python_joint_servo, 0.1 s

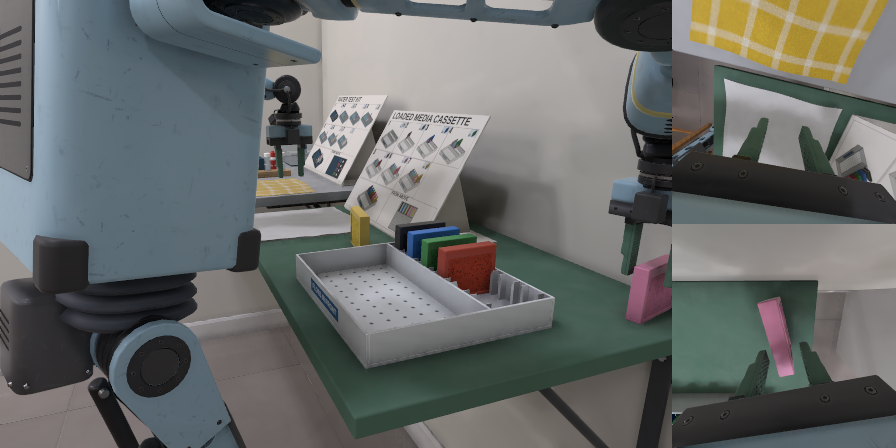R joints 88 67 -102 79 -90 67 -156, 448 -513 71, 0 1 -100, -20 -98 -1, 44. L joints 80 50 -80 90 -102 84 -75, 490 311 114, 0 -1 -100, 91 -42 0, 44. Torso joints 509. Base. Camera -276 -643 308, 67 69 -27, 71 -70 -1
right.servo_j([1.543, 1.174, -1.773, 1.387, -1.569, 1.176, -2.718])
right.gripper.move(0.044)
left.servo_j([1.395, 0.869, -1.401, 1.576, -1.785, 1.474, -1.303])
left.gripper.move(0.044)
torso.move(0.509)
base.move(0.000, 0.000, 0.000)

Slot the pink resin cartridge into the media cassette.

right.servo_j([1.525, 1.166, -1.774, 1.375, -1.571, 1.155, -2.720])
left.servo_j([1.395, 0.869, -1.401, 1.577, -1.785, 1.474, -1.303])
